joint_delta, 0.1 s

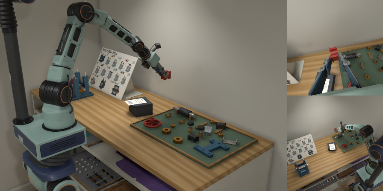R joints -24 27 -20 102 33 10 -25, 708 81 262, 70 5 -71, 7 -100 0, 29. Torso joints 421. Base. Camera -521 -1257 830, 59 72 -36, 77 -63 -1

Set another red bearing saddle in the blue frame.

R312508354504465520622489
